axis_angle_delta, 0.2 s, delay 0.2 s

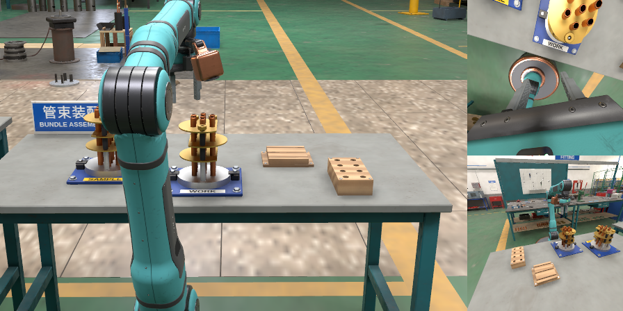R 377 -143 304, 0 0 -100, 18 -98 0, 60. Base. Camera -1176 277 680, 89 -32 -32, -34 -94 0

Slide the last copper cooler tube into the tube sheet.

done
